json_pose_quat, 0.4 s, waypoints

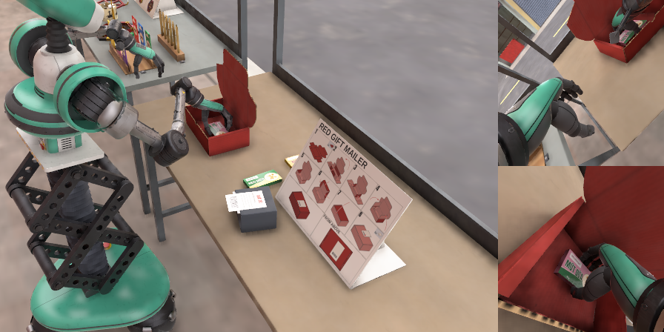R 539 -84 18, -3 -35 -94, 98 -19 4, 56, tips 12 13 124, 21 84 125, 4 84 125, -13 77 122, -28 79 109. L 443 261 138, 1 0 -100, -89 45 -1, 73, tips 15 -3 124, 21 -91 126, 4 -91 125, -13 -91 121, -28 -92 108. Base. Camera -358 -1480 1111, 48 63 -61, 80 -60 0
{"right": {"position": [0.539, -0.084, 0.018], "rotation": [0.130, 0.761, 0.623, -0.123], "gripper": 0.056, "thumb": [0.012, 0.013, 0.124], "index": [0.021, 0.084, 0.125], "middle": [0.004, 0.084, 0.125], "ring": [-0.013, 0.077, 0.122], "little": [-0.028, 0.079, 0.109]}, "left": {"position": [0.443, 0.261, 0.138], "rotation": [0.004, -0.523, 0.852, -0.003], "gripper": 0.073, "thumb": [0.015, -0.003, 0.124], "index": [0.021, -0.091, 0.126], "middle": [0.004, -0.091, 0.125], "ring": [-0.013, -0.091, 0.121], "little": [-0.028, -0.092, 0.108]}, "base": [0.000, 0.000, 0.000]}

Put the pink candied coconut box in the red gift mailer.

{"right": {"rotation": [0.130, 0.761, 0.624, -0.123], "gripper": 0.078, "thumb": [0.015, -0.001, 0.124], "index": [0.021, 0.093, 0.126], "middle": [0.004, 0.092, 0.125], "ring": [-0.013, 0.091, 0.122], "little": [-0.028, 0.093, 0.108]}, "left": {"position": [0.444, 0.260, 0.138], "rotation": [0.005, -0.521, 0.854, -0.004], "gripper": 0.072, "index": [0.021, -0.089, 0.126], "middle": [0.004, -0.090, 0.125], "ring": [-0.013, -0.090, 0.121], "little": [-0.028, -0.093, 0.108]}}
